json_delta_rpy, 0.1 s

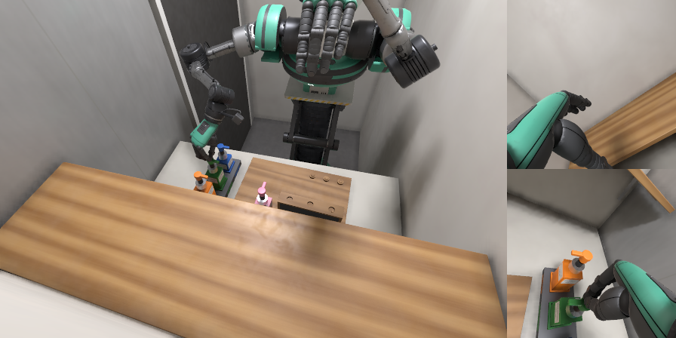R 484 -314 198, 2 0 -100, 85 -53 2, 0, tips 15 45 123, 20 51 125, 7 49 123, -10 43 56, -22 42 51. L 581 5 624, 50 0 -87, -87 0 -50, 96, tips 15 12 123, 21 -106 124, 4 -106 125, -13 -107 122, -28 -104 102. Base. Camera 980 46 855, -57 -23 -78, -28 96 -8

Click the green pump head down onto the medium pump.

{"right": {"position": {"x": 0.1, "y": -0.3, "z": 5.2}}}
